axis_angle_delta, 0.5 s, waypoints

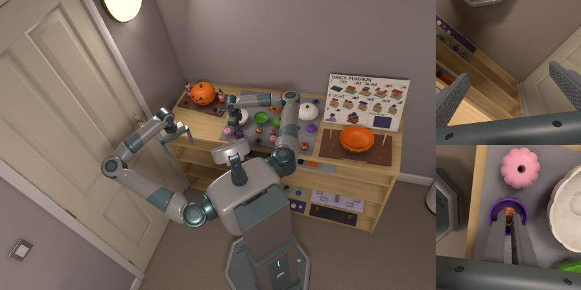R 614 -262 54, 0 0 -100, 68 -73 0, 10. L 507 128 293, 0 0 -100, 0 100 0, 128. Base. Camera -650 233 1581, 62 -17 -76, -47 -86 -20

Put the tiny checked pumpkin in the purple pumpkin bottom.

right position: 0.1 0.1 -0.2; gripper: 1.8
left position: 0.0 0.0 0.0; rotation: -0.35 -0.93 -0.08 0.1
base: 0.0 0.0 0.0
